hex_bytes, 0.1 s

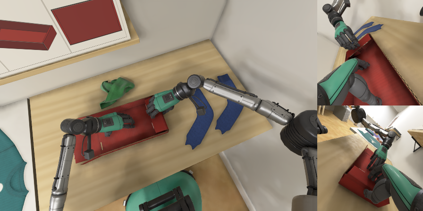R 3 616 214, -21 98 -6, -92 -22 -34, 34, tips 15 25 124, 21 75 125, 5 74 123, -12 70 122, -28 72 109. L -172 661 151, 2 100 3, -93 3 -38, 96, tips 15 11 122, 21 -106 124, 4 -106 125, -13 -107 122, -28 -103 103. Base. Camera 676, 0 93 38, 100 0 0

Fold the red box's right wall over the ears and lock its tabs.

800800800800800800D62800800800800800800800800800800800800800800800800800800800800800177800800800800800800800800800800800800800800800800800800
